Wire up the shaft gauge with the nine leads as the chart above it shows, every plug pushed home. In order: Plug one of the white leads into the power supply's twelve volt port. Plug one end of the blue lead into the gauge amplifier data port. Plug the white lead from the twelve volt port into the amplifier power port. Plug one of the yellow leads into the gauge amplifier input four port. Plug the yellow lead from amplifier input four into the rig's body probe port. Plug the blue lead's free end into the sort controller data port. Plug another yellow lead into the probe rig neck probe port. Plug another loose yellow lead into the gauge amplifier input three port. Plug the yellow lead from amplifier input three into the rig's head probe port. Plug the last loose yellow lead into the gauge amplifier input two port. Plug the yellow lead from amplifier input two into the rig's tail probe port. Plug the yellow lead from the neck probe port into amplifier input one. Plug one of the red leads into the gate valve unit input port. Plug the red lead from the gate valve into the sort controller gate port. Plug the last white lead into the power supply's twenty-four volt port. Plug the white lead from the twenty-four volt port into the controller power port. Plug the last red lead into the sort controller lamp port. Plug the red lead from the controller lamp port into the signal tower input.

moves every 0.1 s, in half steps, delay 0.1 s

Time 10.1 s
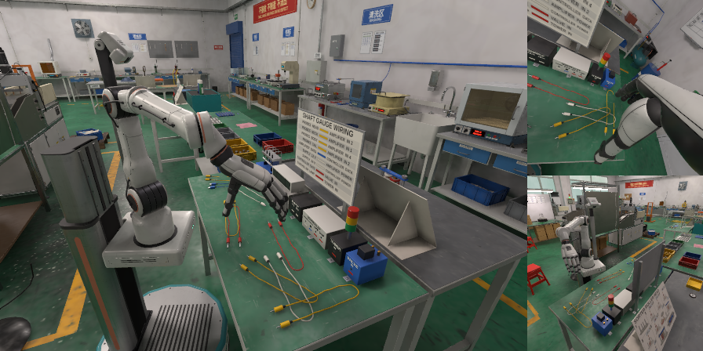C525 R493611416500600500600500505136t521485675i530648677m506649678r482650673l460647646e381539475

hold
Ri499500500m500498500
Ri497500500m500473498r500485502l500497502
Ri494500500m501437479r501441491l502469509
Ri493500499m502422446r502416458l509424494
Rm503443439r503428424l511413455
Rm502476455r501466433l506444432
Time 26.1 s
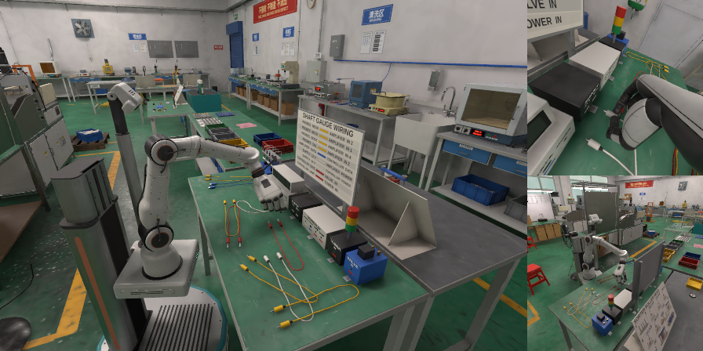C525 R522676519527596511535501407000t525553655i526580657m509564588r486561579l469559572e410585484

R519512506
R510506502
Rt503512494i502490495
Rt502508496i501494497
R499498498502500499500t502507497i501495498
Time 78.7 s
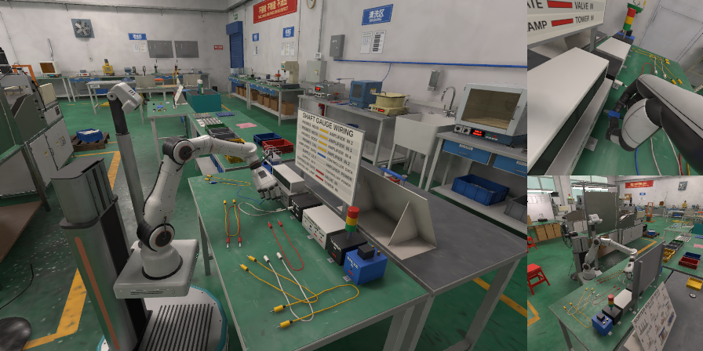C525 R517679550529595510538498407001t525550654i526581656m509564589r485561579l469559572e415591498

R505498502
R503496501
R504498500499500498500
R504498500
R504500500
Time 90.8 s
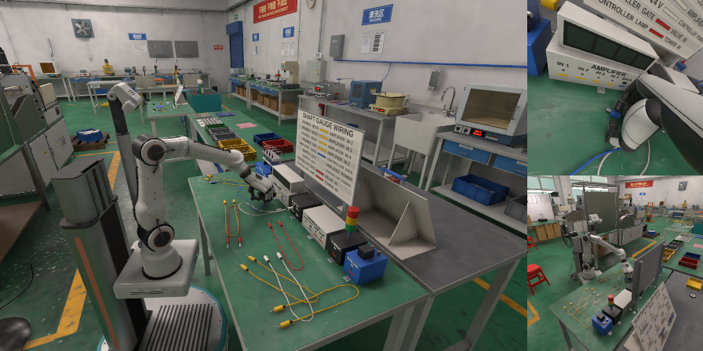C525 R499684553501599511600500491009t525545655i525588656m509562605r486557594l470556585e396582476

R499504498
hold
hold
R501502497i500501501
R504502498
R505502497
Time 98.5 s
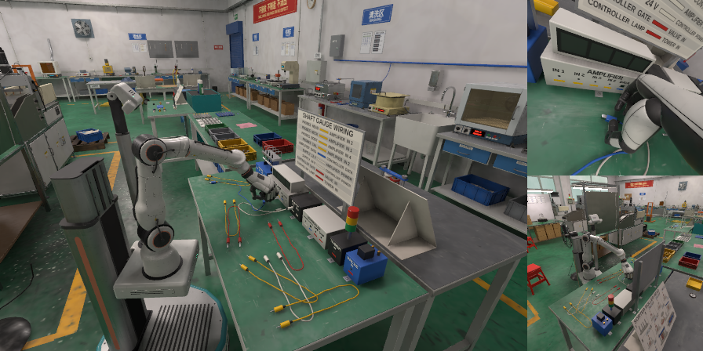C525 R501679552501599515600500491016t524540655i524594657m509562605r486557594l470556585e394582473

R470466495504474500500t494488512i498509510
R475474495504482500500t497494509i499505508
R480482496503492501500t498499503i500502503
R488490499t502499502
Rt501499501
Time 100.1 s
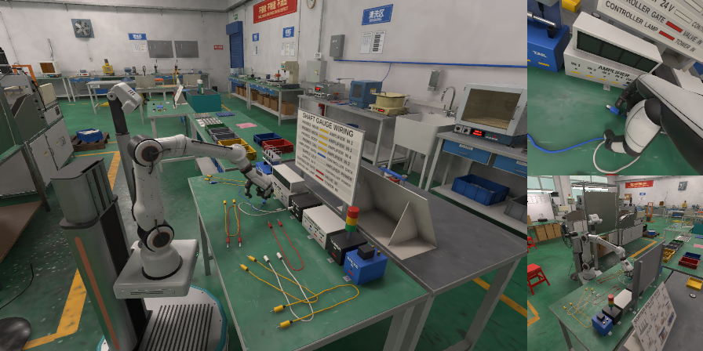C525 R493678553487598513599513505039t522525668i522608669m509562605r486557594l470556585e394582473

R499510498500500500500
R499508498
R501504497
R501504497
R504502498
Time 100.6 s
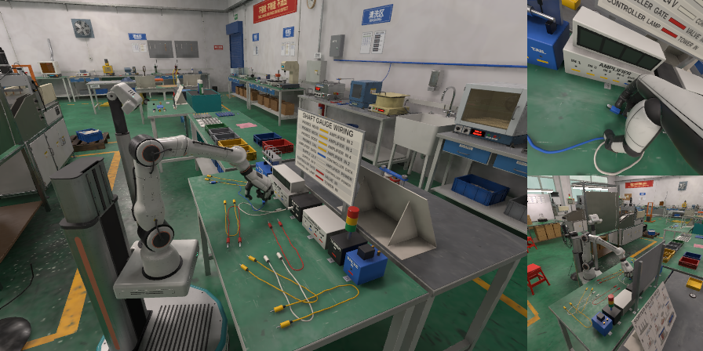C525 R494680553487598513599512505039t522525668i522608669m509562605r486557594l470556585e394582473

hold
Ri499500500
hold
hold
hold
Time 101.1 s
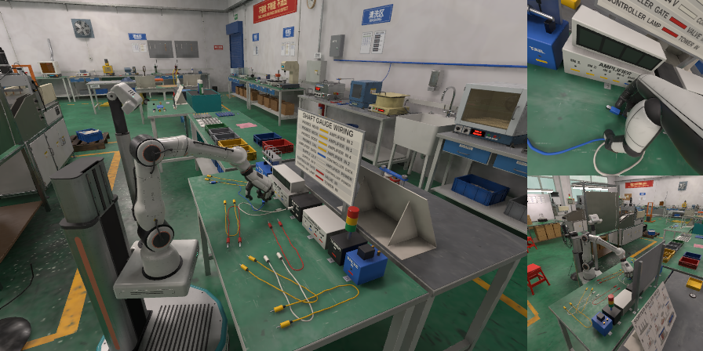C525 R494680553487598513599513505039t522525668i521608669m509562605r486557594l470556585e395582473

hold
R501488497
R504480498t500502496i501497495
R504480498502500499500t502508487i503492487
R503486496505500497500t502512487i503489488
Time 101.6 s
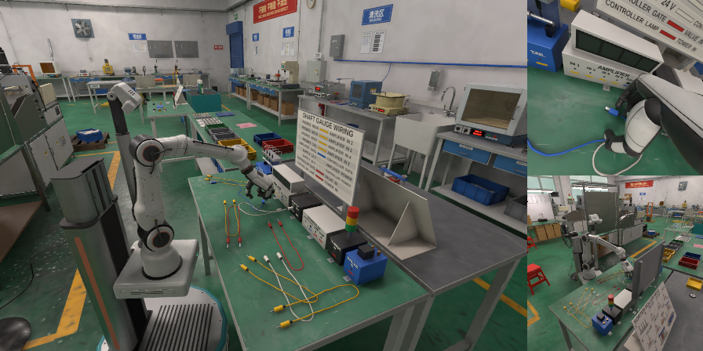C525 R495677553487598513599512505034t522528663i522604663m509562605r486557594l470556585e394582473

R504484496506500495500t502511491i502490493
R508482494508500494500t501509498i501491499
R511488490510502493500t501505500i501495500
R513496485512502492500i501495500
R513504482510500493500t500502500i500496500
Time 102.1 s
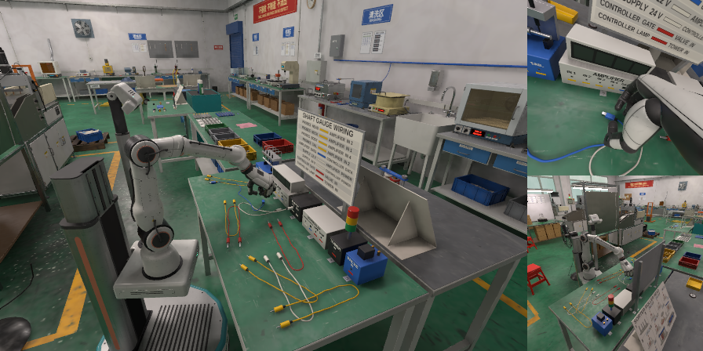C525 R497674552492598520600507505015t524541655i525592657m509562605r486557594l470556585e391581471

R514508484510500493500
R511508486508502494500t500502500
R507506487506502495500t500499499i500498499
R506504490504500496500t500504498i501494498m500500498r500500498l500500498
R505502493504500498500t500499500i500499500m500500501r500500501l500499500
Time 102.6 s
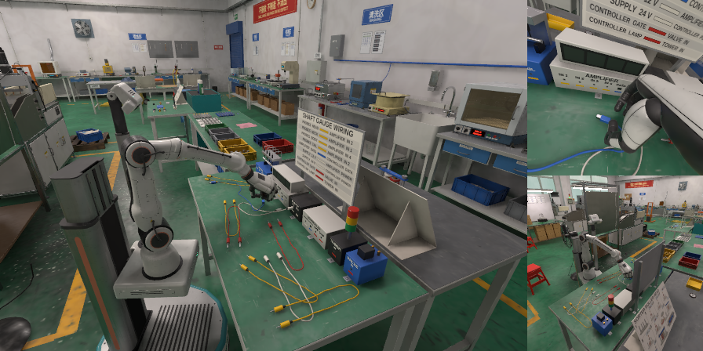C525 R501676549498596528600501505011t524543654i525587656m509562605r486557593l470556584e389581468

R503500496502500499500t501505499i501496499m500500499r500500499l500500499
Rt500501501i499503501m500500502r500500501l500500501
hold
hold
R496504506i500501500
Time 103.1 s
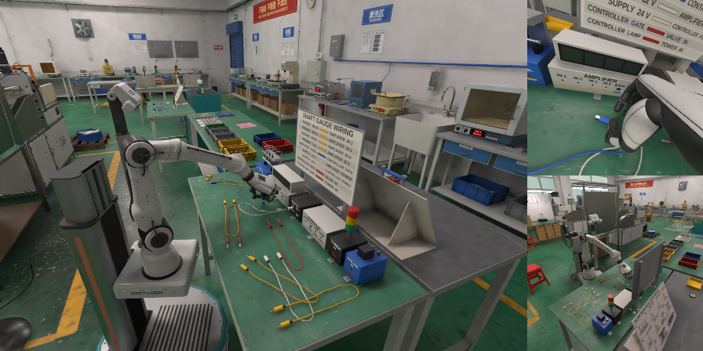C525 R501677548498596529600500505008t524545655i525588657m509562606r486557594l469556584e389581468

R496512513500502500500
R495526516500504500500
R496534515
R497532508502502499500
R498526501
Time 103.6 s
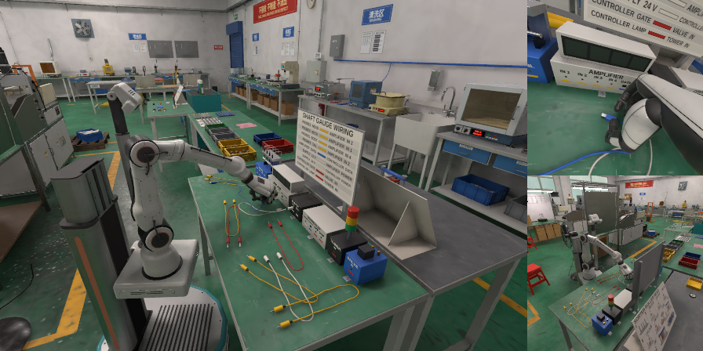C525 R500684552499596529600500503008t524545655i525588657m509562606r486557594l470556584e392581471

R499518498
R499512498
R499508498
R499506498
hold
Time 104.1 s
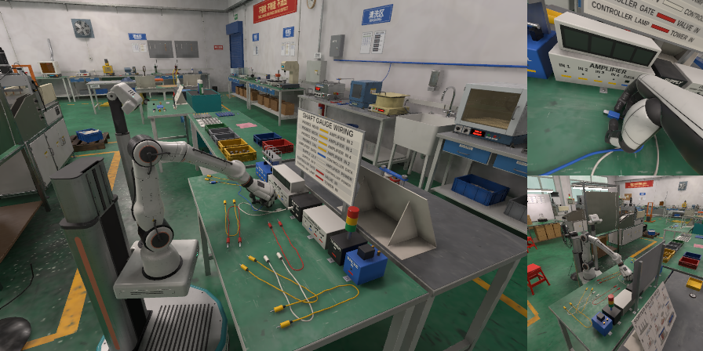C525 R500687552499596529600500503008t524545654i525588656m509562606r486557594l470556584e393582472

hold
Rt500502500i500497500
Rt500505500i500495500
hold
Ri501495500
Rt500502500i501495500
Rt500497500i500500501
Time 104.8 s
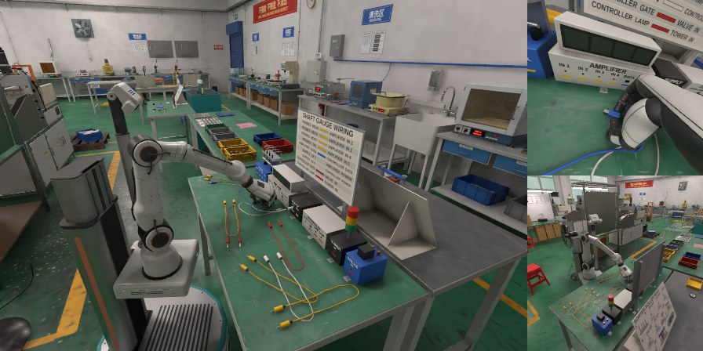C525 R500687552499596529600500502001t525550654i526583656m509561606r486557594l470556584e393582472

Rt500502498i500497498m500500498r500500498l501500499
Rt501508496i501493495m500499495r500500496l501500496
Rt501513495i502489494r500500496
Rt501509497i502492496m500500495r500500496l501501496
Rt500505499i501494499m500500495r500500496l501501496
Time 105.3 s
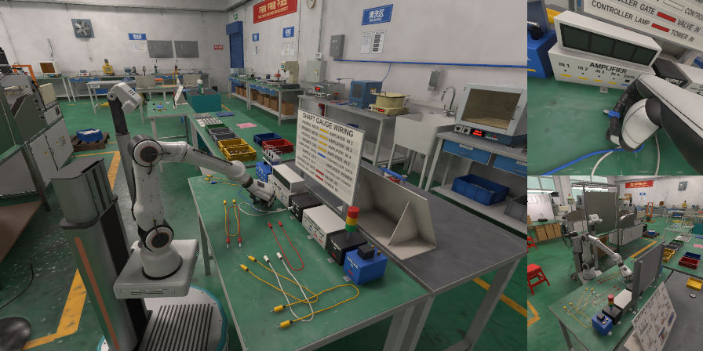C525 R500687552499596529600500502000t525551653i526581655m509561601r486557590l470556581e393582472

Rt500503499i500496499r500500496
Rm500500496r500501496l500501497
Rt501504499m500500496r500501496l500501497
Rm500500496r500501496l500501497
R499498498498502501500m500500496r499501496l500501497
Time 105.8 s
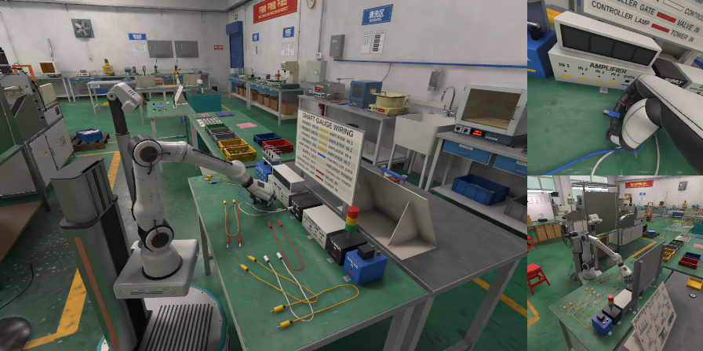C525 R500687552499596529600500502000t525551654i526581656m509561594r486557584l470558576e393582472

R499486498496506502500
R500474500492512506500m500501497r499502498l500501498
R503470501487524513500t500506498i501494498m500502498
R504478503481536521500t500508497i501493497r500502499
R504482504479540524500t501509496i502491496m500502499r500502499
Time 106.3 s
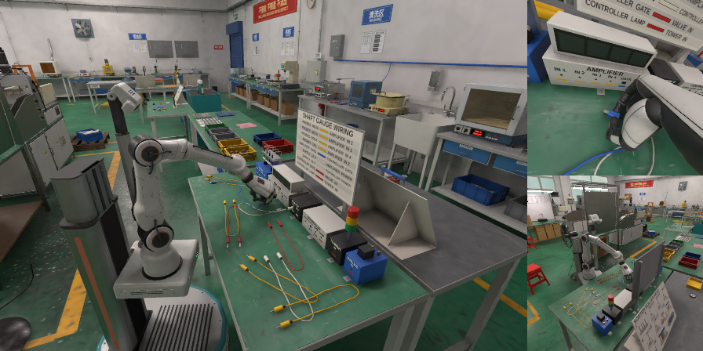C525 R500683552496597522599507488000t525551654i526581656m509563590r486559580l469559573e397582475

R503482505479540526500t502510496i502490495
R502484504483538529500t502511495i502489494
R501484502484538530500t502513495i502488494
R500486500488538533500
R498486501490538534500
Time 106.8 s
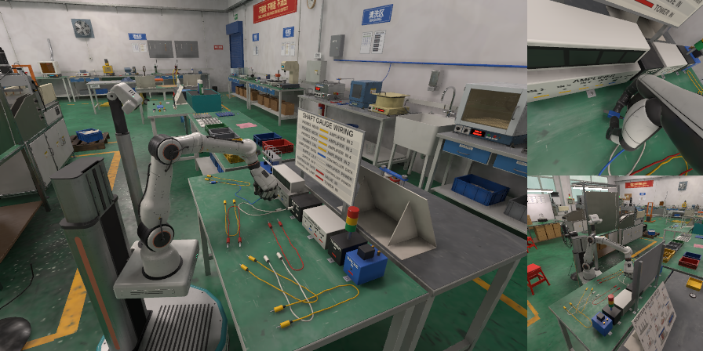C525 R500679553477597512583526450000t525551654i526581656m509564589r486561579l469559572e412587489

R497488499493536535500
R494488501496536536500
R493490499501536538500
R490492498505534538500
R489492496509534536500
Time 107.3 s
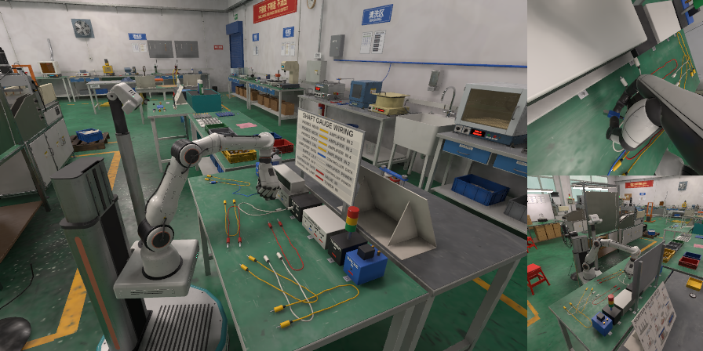C525 R498675553454586522549545425000t525552654i526581656m509564589r486561579l469559572e427595498

R487494496513536536500
R484496495518536536500
R484496495521534532500
R482496496523534529500
R479496495527534527500
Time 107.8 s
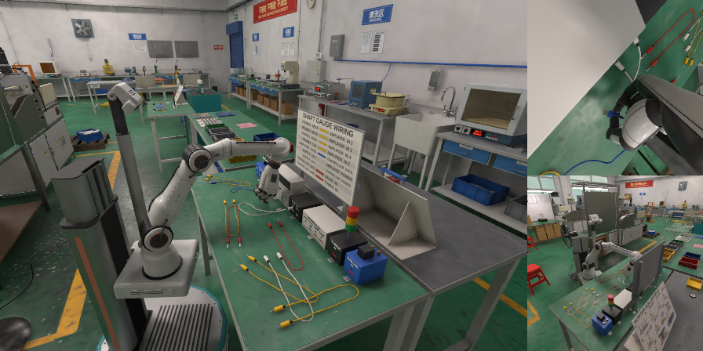C525 R494673554443567547510563423000t525552654i526581656m509564589r486561579l469559572e434598495

R479498495526530521500
R482500496522524513500
R487508497517516507500
R491514496508508503500
R494510496503502501500t502510495i502489494
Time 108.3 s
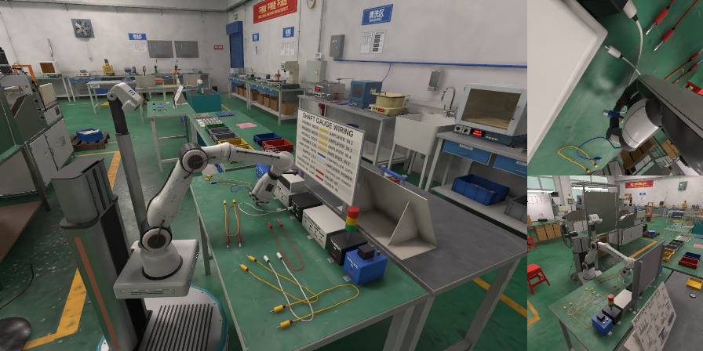C525 R489674555449544574481578440000t525552654i526581656m509564589r486561579l469559572e431594487

Rt502511495i502488494
Rt501507497i501492496
Rt501505498i501495497
Rt501503498i501496498
Rt500501499i500498499
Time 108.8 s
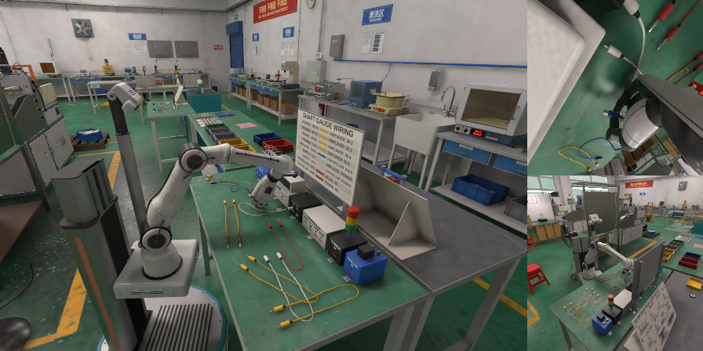C525 R489674555449544574480578440000t525551654i526581656m509564589r486561579l469559572e431594487

Rt500500499i500499500
Rt500499500i500501500
Rt500499500i500502500
Rt500498500i500503500
Rt500495500i499507499m500499503r500499502l500499502
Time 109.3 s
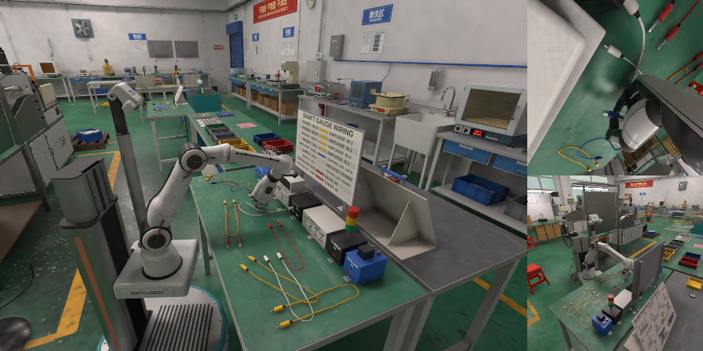C525 R489674555449544574480578440003t525549654i526583657m509564589r486561579l469559572e431594487

Rt500492500i499510499m500499508r500496504
Rt500494501i499508500m500499508r500497508l501497507
Ri500503500m499500509r500499506l501498505
Rm499500508r500500504l502497505
R505496488i500499500m500499507r500500503l501499506
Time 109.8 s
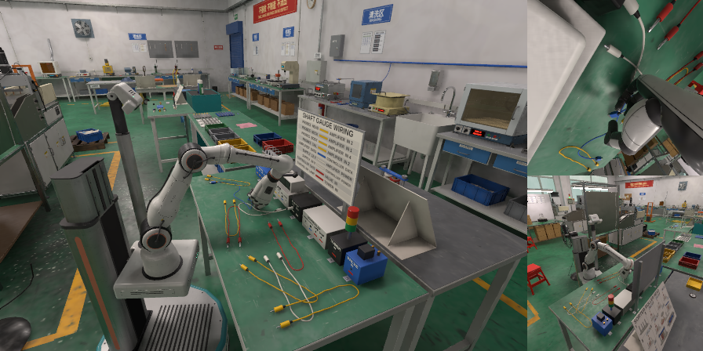C525 R489674555449544574480578440015t525541655i525593656m509563599r486558587l469556579e431594487

R512492479m500500503r500500503
R519488470m500500502r500500503
R519486470t500503499i500498500r500500504l500500502
R515484477492496497500t500502499i500499500l500500501
R507482487482492491500t500506498i500495498m500500498r499500500l500501498
